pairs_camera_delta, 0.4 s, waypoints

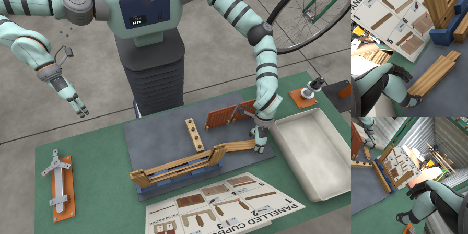R -299 -31 642, 13 59 80, 59 60 -54, 47, tips 12 10 105, 18 69 105, 4 69 105. L 307 100 810, 1 33 94, -12 -94 33, 44, tips 13 -11 104, 18 -68 105, 4 -68 105. Base. Camera 832, -2 -46 -89

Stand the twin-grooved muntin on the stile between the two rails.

R: position x=+0 y=+0 z=+0 rotation rx=-0.1 ry=-0.1 rz=-0.1 grip=+1 thumb thumb_x=+0 thumb_y=+0 thumb_z=+0 middle middle_x=+0 middle_y=+0 middle_z=+0 | L: position x=+1 y=+15 z=+29 grip=-1 thumb thumb_x=+0 thumb_y=+0 thumb_z=+0 index index_x=+0 index_y=+0 index_z=+0 middle middle_x=+0 middle_y=+1 middle_z=+0 | base forward=+0 left=+0 turn_left=+0.0
